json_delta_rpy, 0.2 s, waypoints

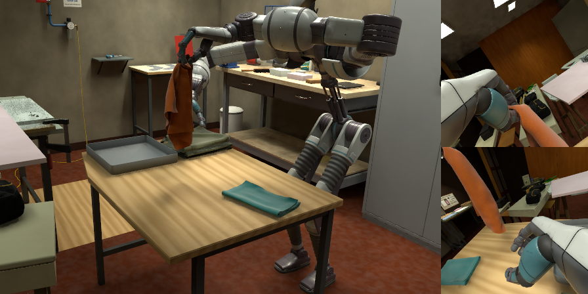R 642 -107 905, -7 76 -64, 100 10 0, 40, tips 21 28 153, 30 88 154, 6 88 154. L 808 109 1203, 57 -8 -82, -81 10 -58, 0, tips 22 -52 151, 28 -72 154, 6 -67 153. Base. Camera 1519 1389 1372, -53 -79 -31, -83 55 3

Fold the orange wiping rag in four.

{"right": {"position": {"x": -0.3, "y": 0.3, "z": 0.0}, "rotation": {"roll": -0.3, "pitch": 0.1, "yaw": 0.1}, "grip": 0.34, "thumb": {"thumb_x": -0.1, "thumb_y": -0.3, "thumb_z": 0.0}, "index": {"index_x": 0.0, "index_y": -0.2, "index_z": -0.6}, "middle": {"middle_x": 0.0, "middle_y": 0.3, "middle_z": 0.0}}, "left": {"position": {"x": 0.0, "y": -0.1, "z": 0.1}, "thumb": {"thumb_x": 2.7, "thumb_y": -23.4, "thumb_z": -10.2}, "index": {"index_x": 0.9, "index_y": 19.3, "index_z": -8.2}, "middle": {"middle_x": 0.0, "middle_y": 5.6, "middle_z": -3.0}}, "base": {"forward": -0.1, "left": 0.4, "turn_left": 0.0}}
